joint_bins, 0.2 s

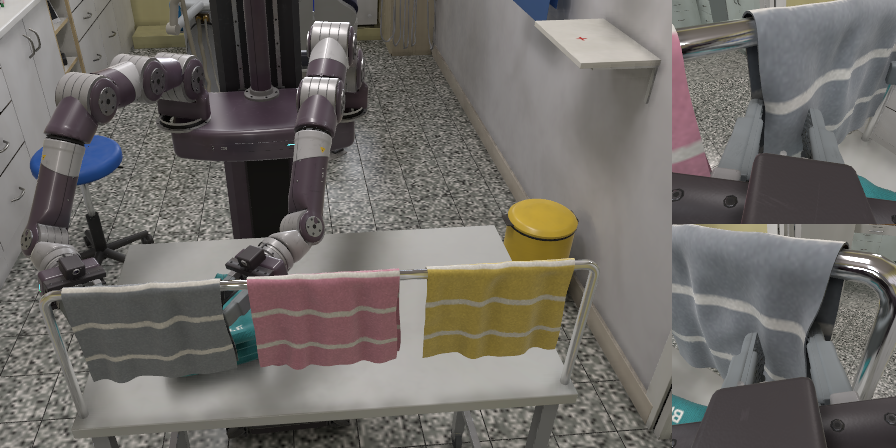R joints 24 70 -1 72 -67 -64 26, 712 -283 1004, 84 52 -12, 54 -83 16, 39. L joints -15 52 47 31 -44 -40 24, 717 -91 1002, 74 -66 -14, -68 -72 -15, 36. Torso joints 720. Base. Camera 1500 10 1696, -82 9 -57, 12 99 -1

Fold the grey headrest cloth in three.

127 130 127 125 130 128 128 97 126 134 123 125 128 131 130 98 128 128 128 128
